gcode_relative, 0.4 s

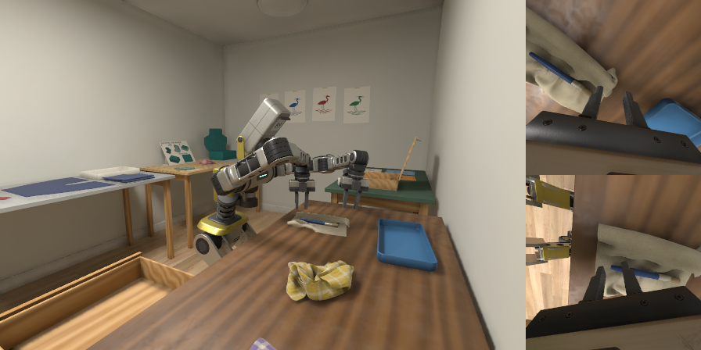R 301 11 864, 1 0 -100, 90 44 1, 29. L 503 62 883, -11 -6 -99, 92 38 -12, 37. Base. Camera 669 -1086 1203, -45 88 -17, 89 46 0

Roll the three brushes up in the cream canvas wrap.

T1 G91 G1 X-15.1 Y6.9 Z-5.3 A-0.2 B-0.3 C-13.3 S29.3
T2 G91 G1 X1.8 Y-22.3 Z-15.0 A1.4 B-3.4 C-11.4 S36.6
